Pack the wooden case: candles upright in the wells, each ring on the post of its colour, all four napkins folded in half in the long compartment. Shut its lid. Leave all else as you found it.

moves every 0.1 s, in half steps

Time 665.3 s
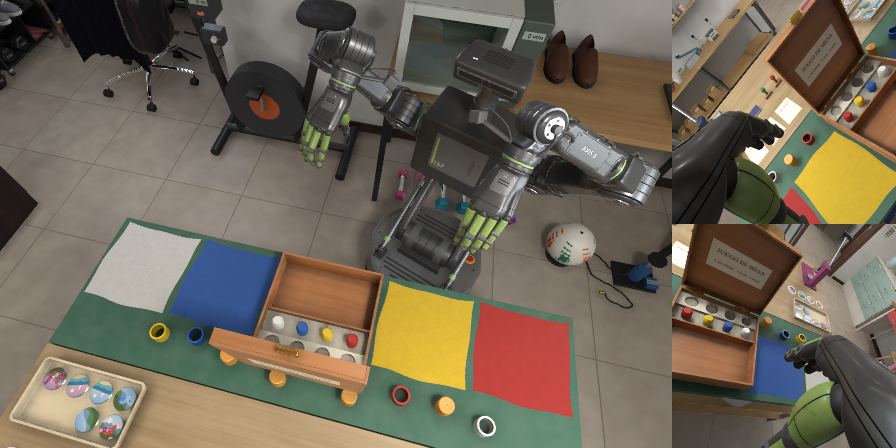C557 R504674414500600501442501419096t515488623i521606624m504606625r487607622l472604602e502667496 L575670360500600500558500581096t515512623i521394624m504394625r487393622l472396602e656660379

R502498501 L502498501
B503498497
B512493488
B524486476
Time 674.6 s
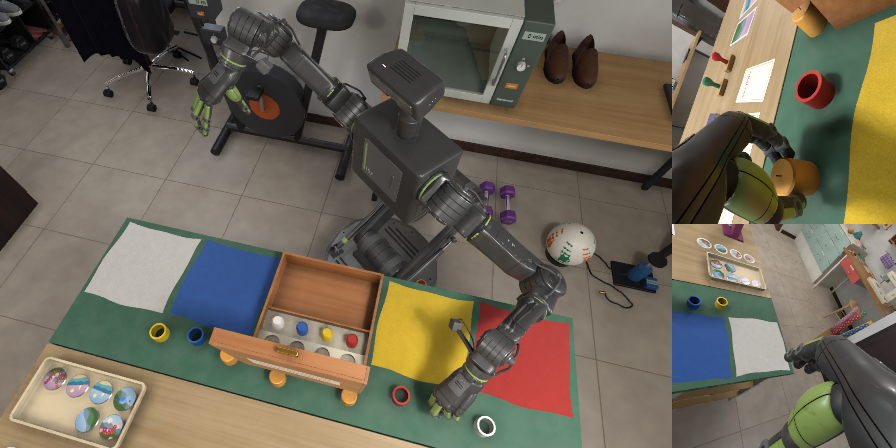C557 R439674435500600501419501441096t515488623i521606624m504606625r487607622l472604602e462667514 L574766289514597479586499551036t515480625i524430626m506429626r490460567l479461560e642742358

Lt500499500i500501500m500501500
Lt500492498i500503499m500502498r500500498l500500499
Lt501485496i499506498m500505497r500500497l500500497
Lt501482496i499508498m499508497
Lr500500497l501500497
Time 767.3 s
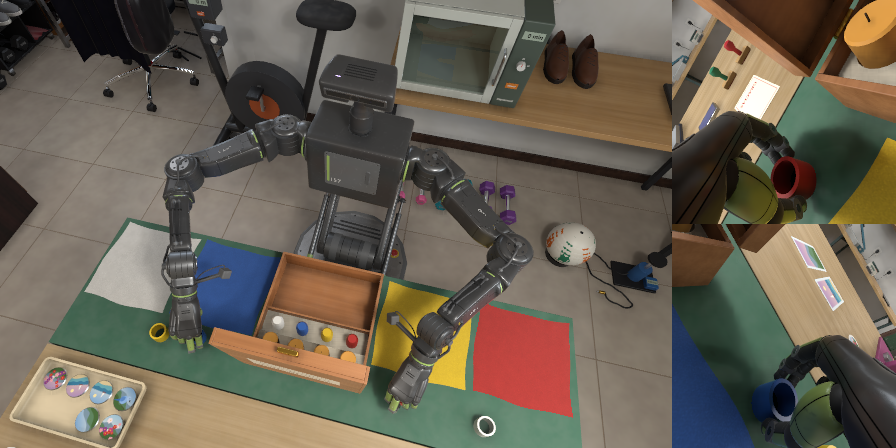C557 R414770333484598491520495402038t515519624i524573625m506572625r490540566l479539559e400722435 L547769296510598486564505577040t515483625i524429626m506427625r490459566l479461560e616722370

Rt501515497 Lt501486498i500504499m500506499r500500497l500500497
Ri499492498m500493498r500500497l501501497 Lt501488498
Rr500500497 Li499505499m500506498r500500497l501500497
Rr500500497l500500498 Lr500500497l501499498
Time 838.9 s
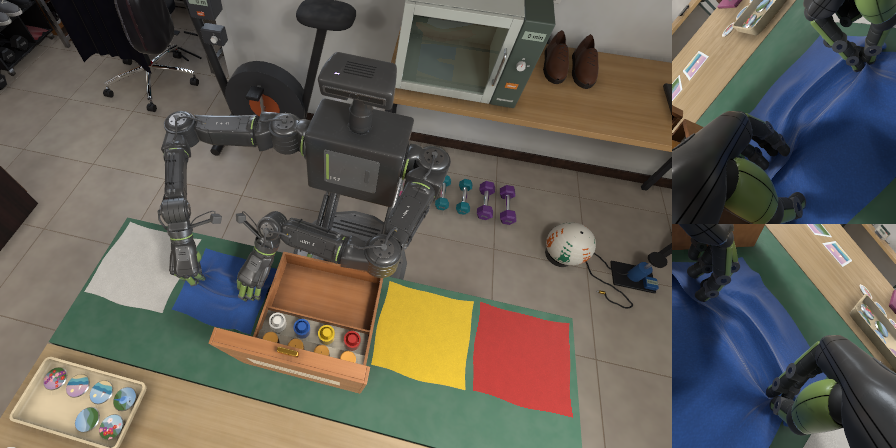C557 R407773378501600501511501401000t516542623i525551626m507549624r490543556l478542551e391720476 L447772373500600502557499582048t515481624i520422625m504413625r487424622l472422609e536723369

L503504502495500501500t502479495i500514498m500512499
L503504502t503470491i500518496m500514498r500501500l500501500
L503502499498500499500t502475491i500516496m500514498r500504500l500504500
Lt498514505i501496502m500500501l500503500
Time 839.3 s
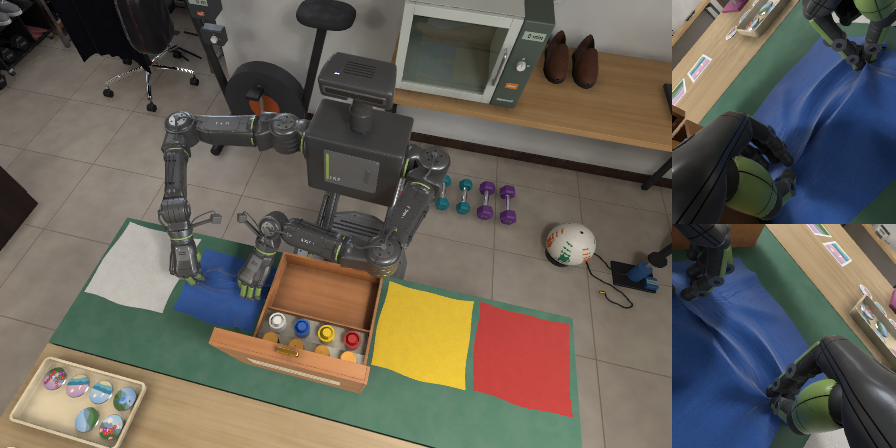C557 R407773378501600501511500401000t516542623i525551626m507549624r490543556l478542551e391720476 L447773373499600499557501582006t518453617i521440622m504426623r487426622l472425609e536723369

Lt497516508i500496503m500502502r500505500l500504500
L501498498t498513507i500497503m500502502r500505500l500505500
Lt499501502i500501501r500505500
L501502498t499498501i500504500m500505500r500505500l500505500
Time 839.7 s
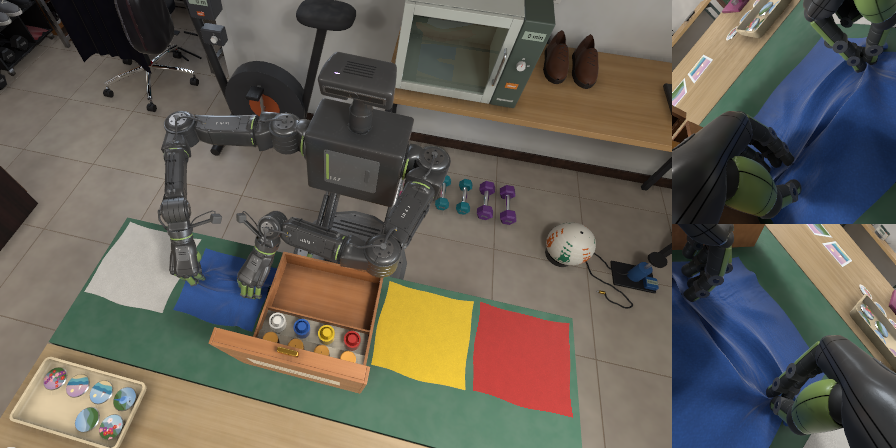C557 R407772378501600501511500401000t516542623i525551626m507549624r490543556l478542551e391720476 L447772373499600499557501582019t516466624i521437625m504429625r487433622l472430609e536723369

L502504497t499497500i500505500m500505500r500505500l500505500
Lt500496500i500504500m500505500r500505500l501506500
Lt500495500i500505500m500505500r500505500l501506500
L503504495t500494500i500505500m500505500r500505500l500506500
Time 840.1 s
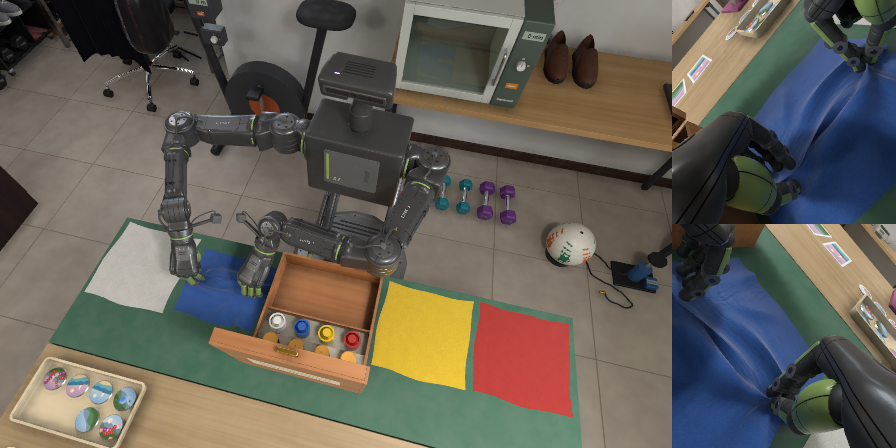C557 R407772378501600500511500401000t516542623i525551626m507549624r490543556l478542551e391720476 L447772373499600499557501582012t515466625i521442625m504435625r487439622l473437609e536723369

Lt500493499i500505500m500505500r500506500l500506500
L501506494t499491499i500506500m500505500r500506500l500506500
L501506494t499494499i500507500m500505500r500506500l500506500
Li500508498m500505499r500506500l500506500
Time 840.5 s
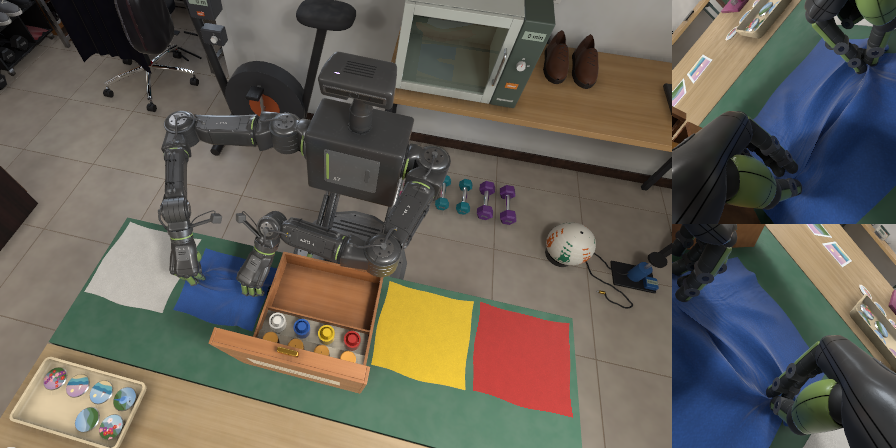C557 R407772378501600500511500401000t516542623i525551626m507549624r490543556l478542551e391720476 L447772372499600499557501582007t516466627i521447626m504442626r487446622l472445610e536723369

Lm500506500r500506500l500506500
Lm500505500r500505500
Lm500505500
Lm500506500
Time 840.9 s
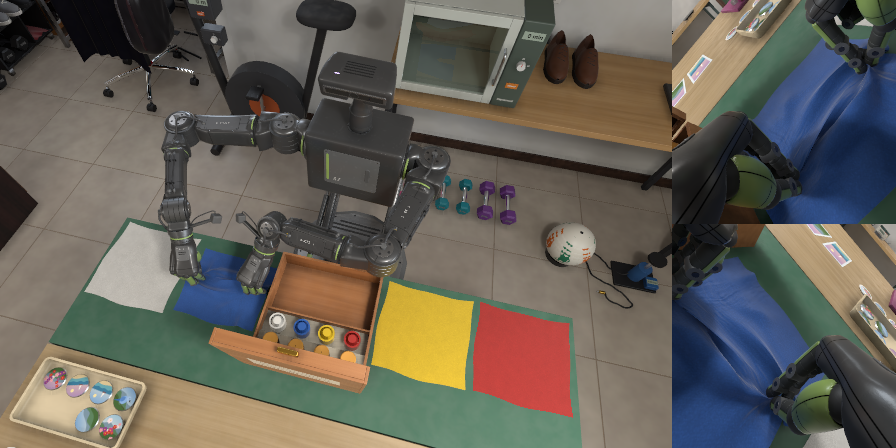C557 R407772378501600500511500401000t516542623i525551626m507549624r490543556l478542551e391720476 L447772372499600499557501582000t515466627i521455624m504448626r487452622l472450610e536723369

Lm500505500
Lt500483495i500502499m500502499
Lt502470489i499508496m501504497
Lt504459481i498514493m501506495
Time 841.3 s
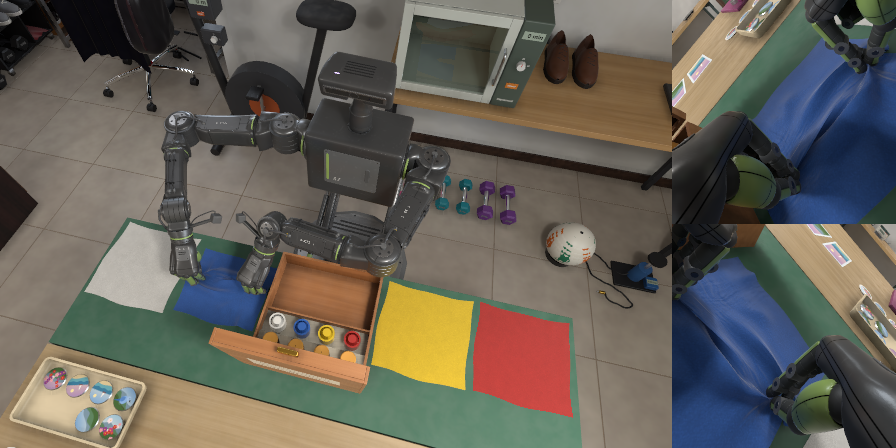C557 R407772378501600500511500401000t516542623i525551626m507549624r490543556l478542551e391720476 L447772372500600499557501582000t515463626i521456623m504453624r487453622l472451610e536723369

Lt505460480i498515492
Lm500505497
hold
Lt506465482
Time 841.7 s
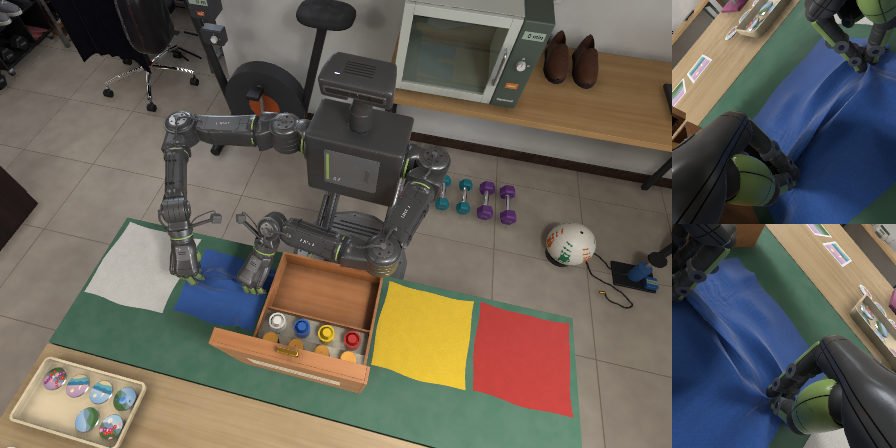C557 R407772378501600500511500401000t516542623i525551626m507549624r490543556l478542551e391720476 L447772372500600499557501582000t513458624i521453625m504453624r487453622l472451610e536723369

hold
L502502497t506467482i498517491m501505497
L504494498t504482491i499504497m500495500r499492501l498493501
L503484499t502509499i501482502m499479503r499481501l498480502
L502476501t502526501i500474501m499472502r499472501l500473500
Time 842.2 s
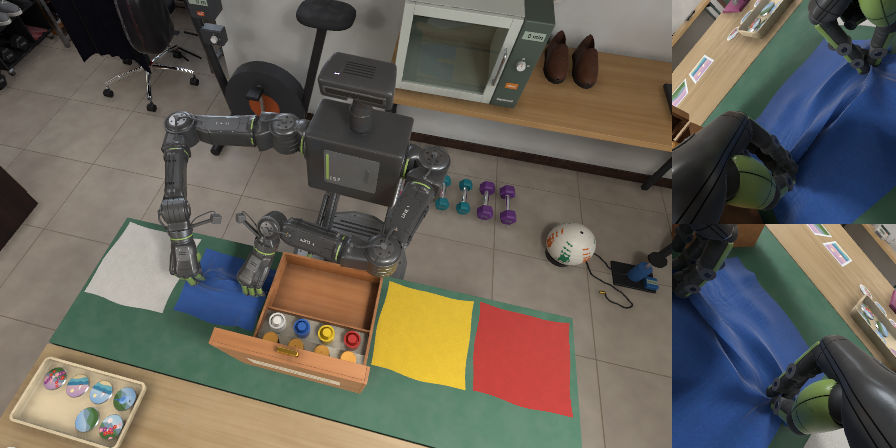C557 R407773378501600501511501401000t516542623i525551626m507549624r490543556l478542551e391720476 L447770372500600499557501582002t514459623i521444626m504440625r486440623l470438611e536722369

L502476501i501474500m500479501r500474500
L501480498t500521500i500483499m500487499r501486498l500487498
L500486496t500509499m500494499r501494498l501493499
L500492496t500504500
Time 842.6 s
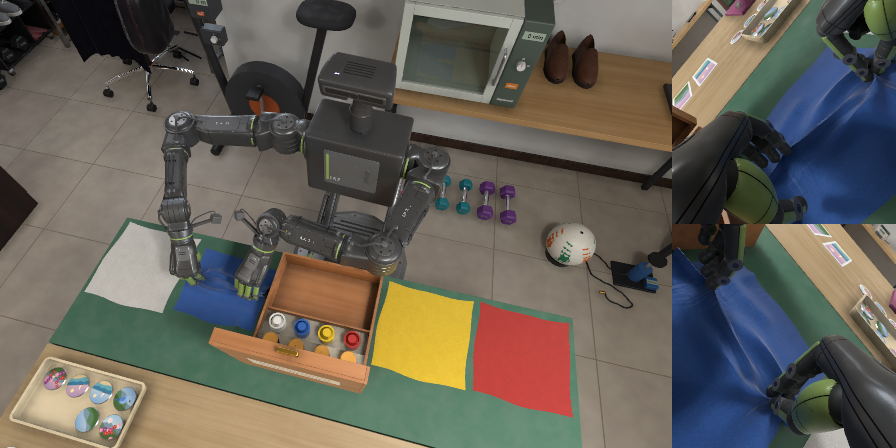C557 R407772378501600501511501401000t516542623i525551626m507549624r490543556l478542551e391720476 L447767371500600499557501582048t515484624i521422625m504421625r487421621l471419610e536721369

L502496497
L502498497
L500498496
hold
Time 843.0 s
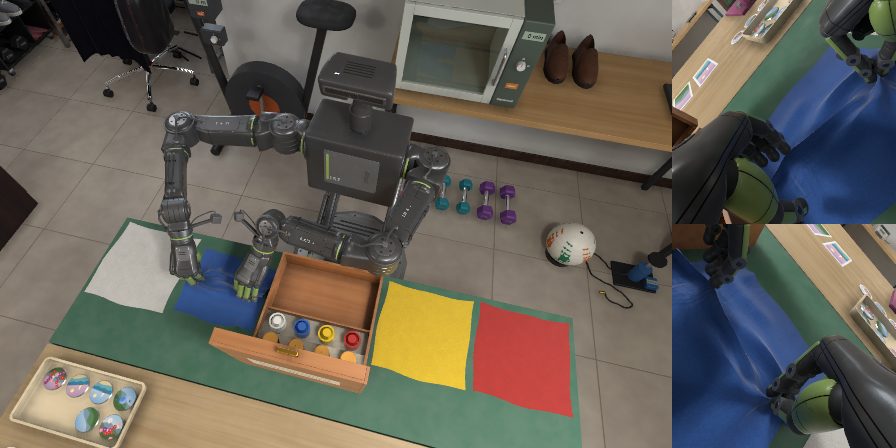C557 R407773378501600501511501401000t516542623i525551626m507549624r490543556l478542551e391720476 L447767370500600499557501582050t515485625i521421625m504421625r487420621l472418609e536720369

L501500498
L503502499
L503504499e500494500
L502506501e497494501
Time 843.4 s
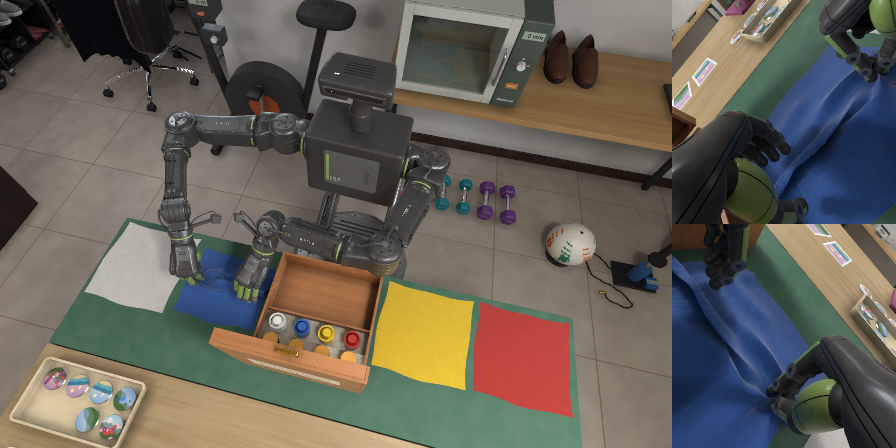C557 R407773378501600501511501401000t516542623i525551626m507549624r490543556l478542551e391720476 L447768370500600499557501582050t515485625i521421625m504421625r487420621l472418609e536720369

L502506501e499502502
L502506501
L502508501
L502512501
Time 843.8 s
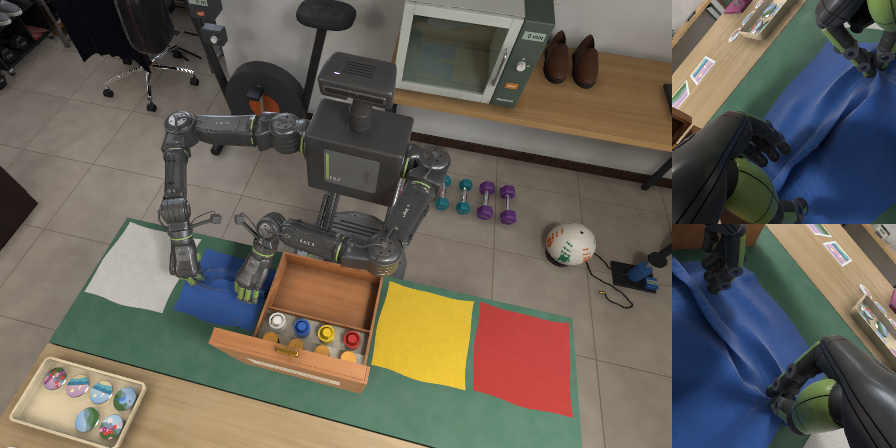C557 R407773378501600501511501401000t516542623i525551626m507549624r490543556l478542551e391720476 L447770370500600499557501582050t515485625i521421625m504421625r487420621l472418609e536721369

L502508501
L502508501
L502508501
L502506501
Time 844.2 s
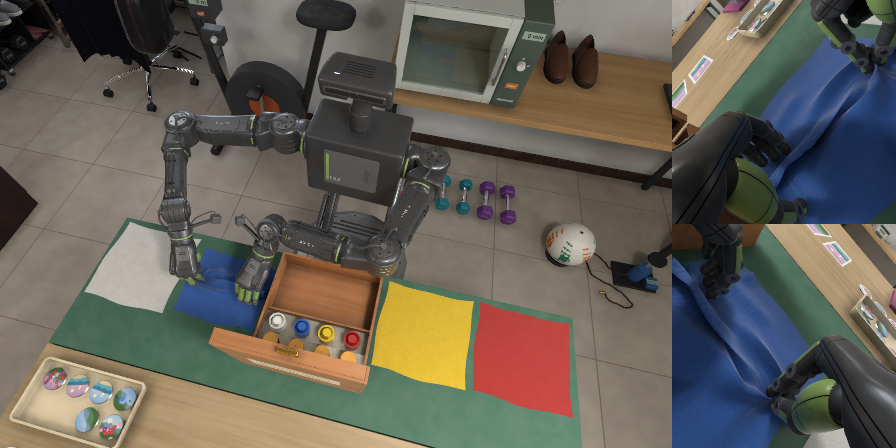C557 R407772378501600501511500401000t516542623i525551626m507549624r490543556l478542551e391720476 L446772370500600499557501582050t515486625i521421625m504421625r487420621l472418609e536722369

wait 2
L503502499t500494499i500505500m500504500r500505500l500504500
L501502498
L500502496t500494500m500504500r500505500l501504500
L500502496i500504500m500504500r500505500l501504500
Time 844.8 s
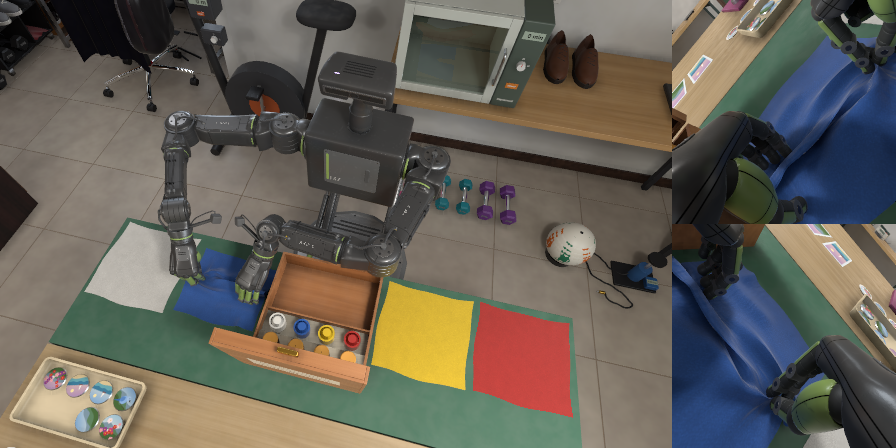C557 R407772378501600501511500401000t516542623i525551626m507549624r490543556l478542551e391720476 L446772370500600499557501582044t515484624i521426625m504425625r487425621l472422609e536723369

L501502494i500504500m500504500r500505500l500504500
Li500504500m500504500r500505500l500504500
L501502494t500498499i500504500m500504500r500505500l500504500
L501502494i500504500m500504500r500505500l500505500
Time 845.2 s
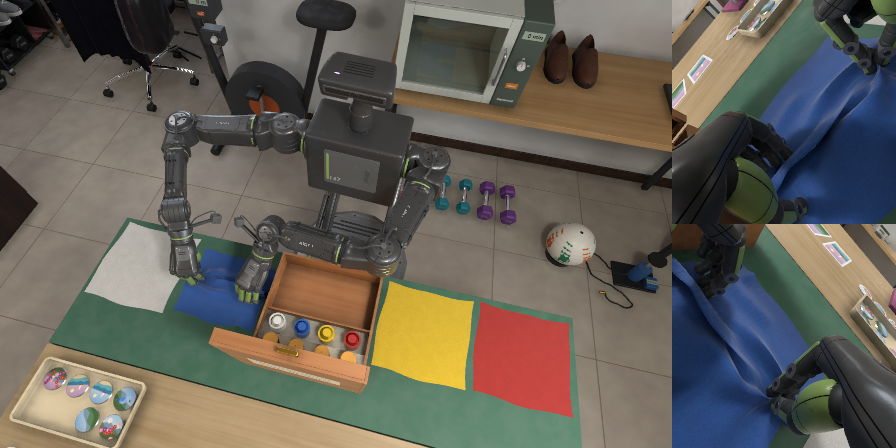C557 R407772378501600500511500401000t516542623i525551626m507549624r490543556l478542551e391720476 L446772369500600499557501582040t515485625i521431625m504429625r487431621l472427609e536723369

L501502494i500504500m500504500r500505500l500504500
L501502494t500498500i500504500m500504500r500505500l500505500
L503502495500500500500i500504500m500504500r500505500l500505500
L503502495i500504500m500504500r500505500l500506500
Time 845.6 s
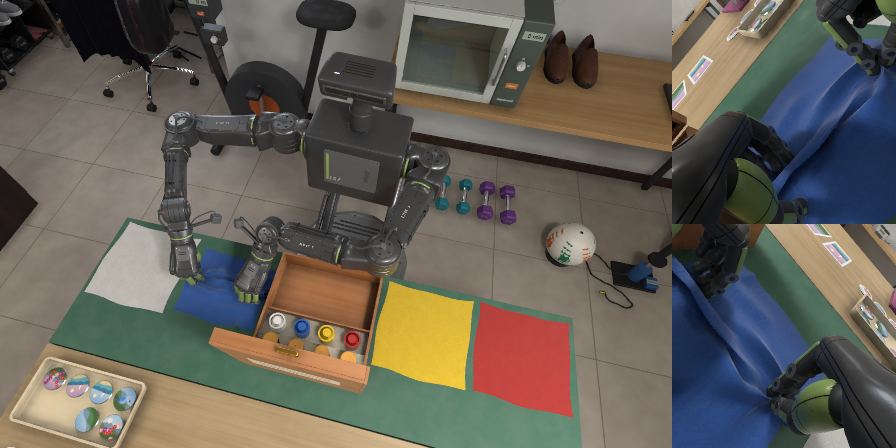C557 R407772378501600501511500401000t516542623i525551626m507549624r490543556l478542551e391720476 L446772368500600499557501582036t515486624i521435625m504435625r487437621l472434610e536723369

L501502494i500505500m500504500r500505500l500506500
Li499505500m500504500r500505500l500506500
L503502495i499505500m500504500r500505500l500506500
Li499506500m500504500r500505500l500506500
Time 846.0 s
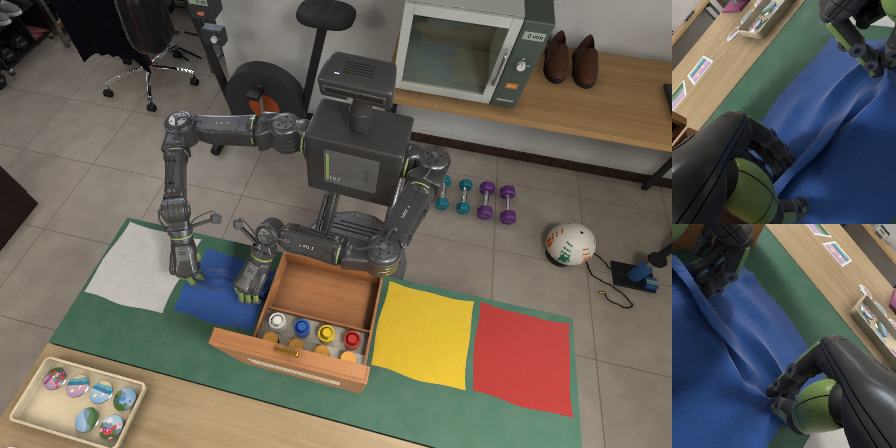C557 R407772378501600501511500401000t516542623i525551626m507549624r490543556l478542551e391720476 L445772367499600499557501582030t515485624i521440626m504439625r487444622l472441610e536723369

L504502498i500506500m500504500r500505500l501506500
Li500506499m500504500r500505500l501506500
Li500508499m500505500r500505500l500506500
Lm500505500r500505500
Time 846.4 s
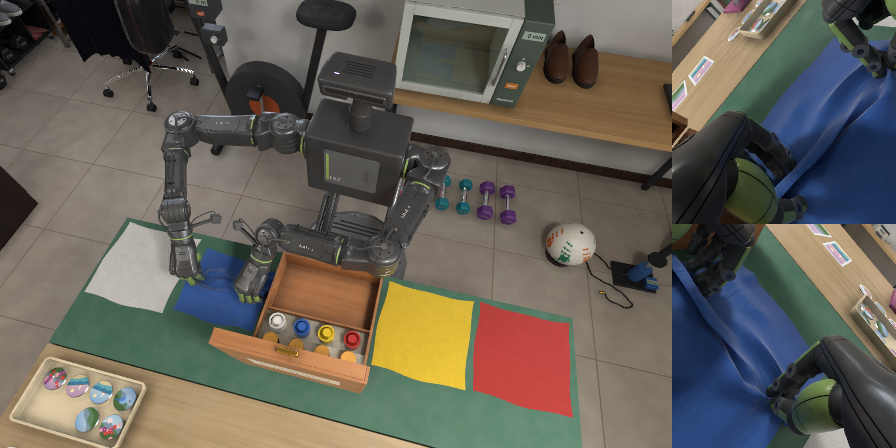C557 R407773378501600501511501401000t516542623i525551626m507549624r490543556l478542551e391720476 L445772366499600499557501582025t515484624i521444626m504445625r487450622l472449610e536723369

Li500502499m500505500
Lm500505500
Lm500505500
Lt500488499i499505498m500501499
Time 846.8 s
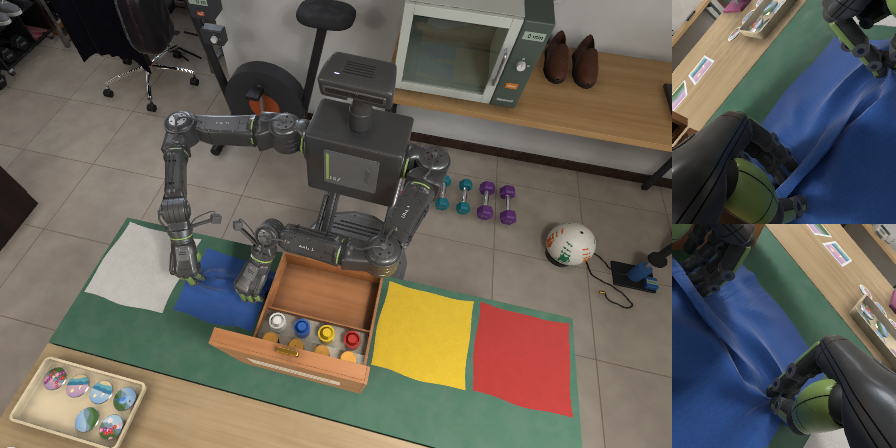C557 R407772378501600501511501401000t516542623i525551626m507549624r490543556l478542551e391720476 L445772366499600499557501582020t515483624i522445626m504451625r487453622l472451610e536723369

Lt501475495i499512496m501503497
Lt503463490i498517493m501506496
Lt503467488i498517493m501508496
Li499515494m500508497
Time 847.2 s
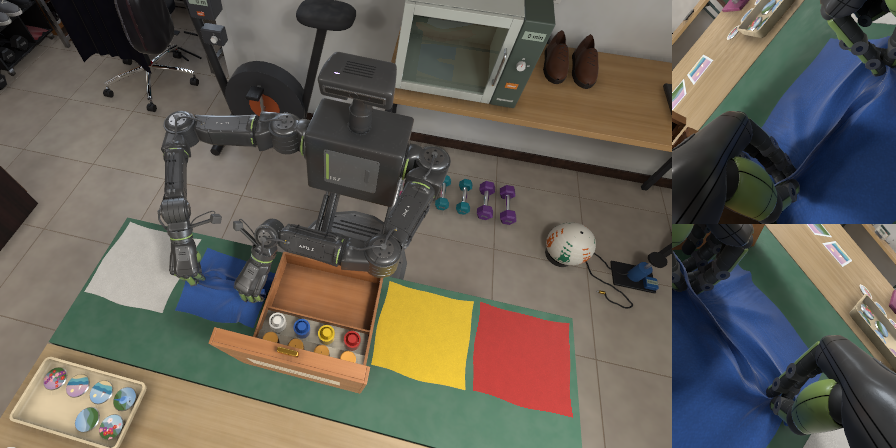C557 R407772378501600501511501401000t516542623i525551626m507549624r490543556l478542551e391720476 L446773367500600499557501582000t515466622i519452624m505453623r487453622l472451610e536723369

Lt504473489i500517493m500509497
Lt503472488i498518492m501509497
Lt503471487
Lt503470487i498519491
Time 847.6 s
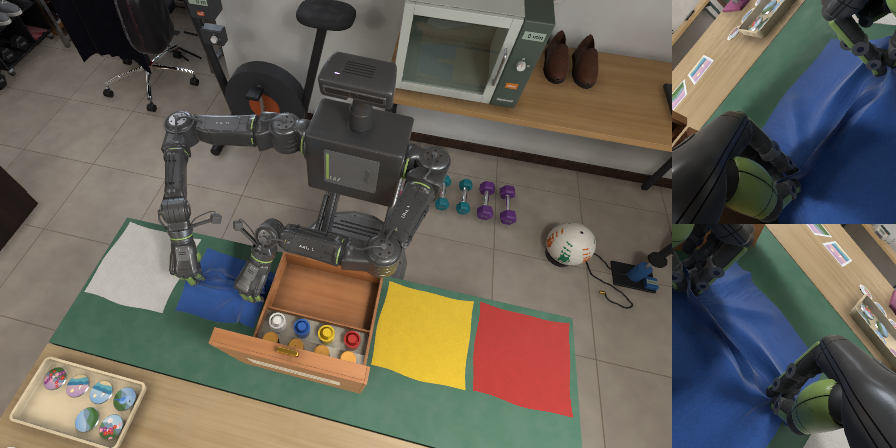C557 R407772378501600501511500401000t516542623i525551626m507549624r490543556l478542551e391720476 L446772366500600499557501582000t516466623i521453625m503455625r487453622l472451610e536723369

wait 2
R503492499 L502496501t503469486
R503484499 L503488502
R503476499 L502482504
R503472499 L502478504
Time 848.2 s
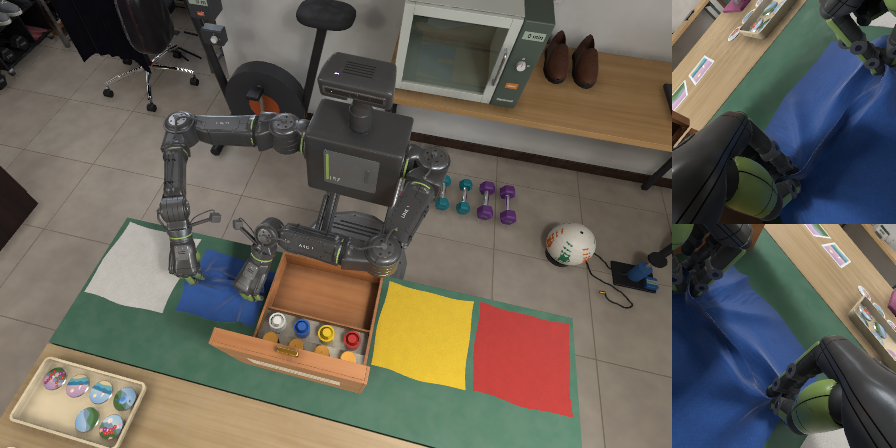C557 R407770378501600501511501401000t516542623i525551626m507549624r490543556l478542551e391720476 L446771367500600499557501582000t516466623i521452625m503455625r487453622l472451610e536722369

R503472499 L502476504
R503472499 L501474503
R503472499 L502476501
R503472499 L503478502
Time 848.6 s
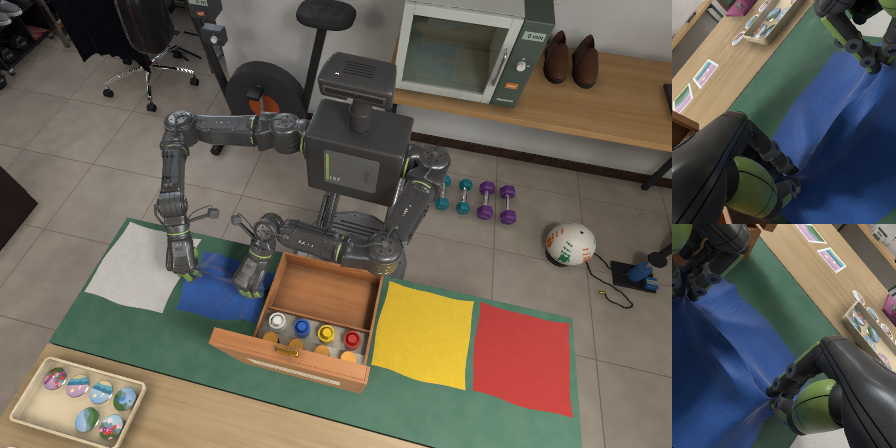C557 R407765377501600501511500401000t516542623i525551626m507549624r490543556l478542551e391719476 L446766367500600499557501582000t516465623i521452625m503455625r487453622l472451610e536720369

R504476500 L503480502
R504480500 L501484503
R503488499 L502490501
hold
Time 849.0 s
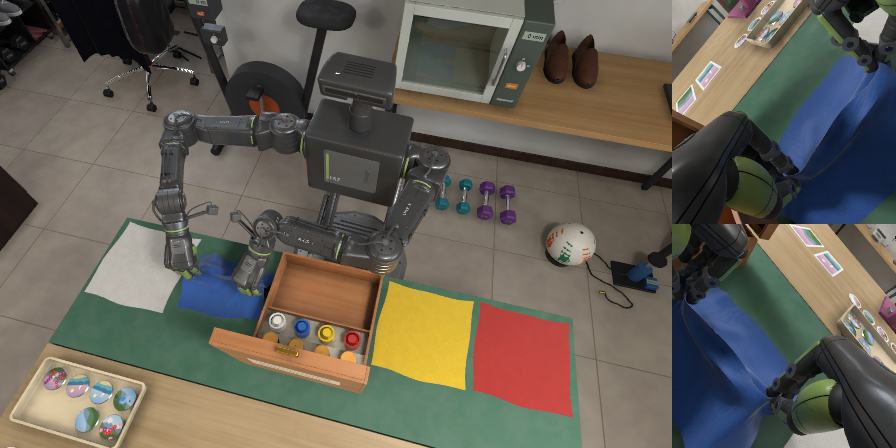C557 R407761377501600501511500401000t516542623i525551626m507549624r490543556l478542551e391718475 L446763367500600499557501582000t516465623i521452625m503455625r487453622l472451610e536718369

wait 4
L502498504
hold
hold
hold
